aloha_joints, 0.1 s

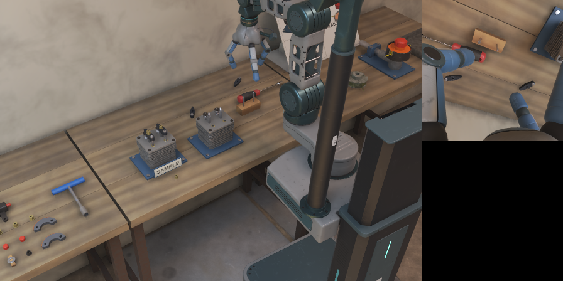R joints -5 2 -4 110 0 75 -68, 525 29 1040, 0 0 -100, 32 95 0, 76, tips 0 -45 158, 124 0 138, 0 50 158, -124 0 138. Torso joints 567. Base. Camera -764 876 2018, 66 -35 -66, -49 -87 -2
[-0.083, 0.032, -0.078, 1.919, 0.000, 1.302, -1.192, 0.47, 0.000, -0.045, 0.158, 0.124, 0.000, 0.138, 0.000, 0.050, 0.158, -0.124, 0.000, 0.138, 0.567, 0.000, 0.000, 0.000]

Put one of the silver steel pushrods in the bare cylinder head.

[-0.101, 0.050, -0.062, 1.987, 0.000, 1.218, -1.105, 0.33, 0.000, -0.032, 0.158, 0.124, 0.000, 0.139, 0.000, 0.037, 0.158, -0.124, 0.000, 0.139, 0.567, 0.000, 0.000, 0.000]
